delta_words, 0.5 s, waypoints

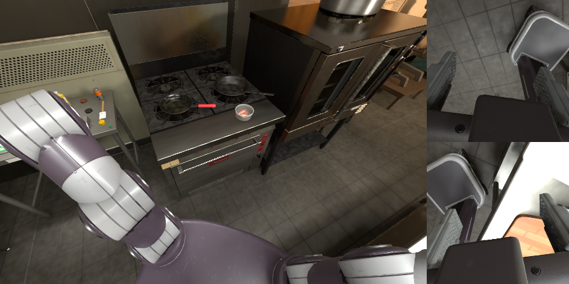R 502 628 9, 0 100 0, 85 0 -52, 94. L -372 627 270, 1 100 0, 100 -1 -2, 94. Base. Head 16 50. Camera 1701, 0 77 64, 100 0 0

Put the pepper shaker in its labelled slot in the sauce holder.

R right 2 near 1 tipaway 0 L right 2 up 1 near 1 tipaway 0 B503518507
